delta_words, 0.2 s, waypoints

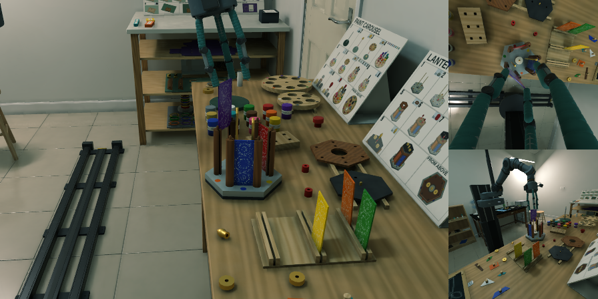R 16 280 961, 25 95 -16, 81 -30 -51, 63. Base. Camera 1360, 0 43 90, 100 0 0

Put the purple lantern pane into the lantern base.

R down 3 close 7 B500500500
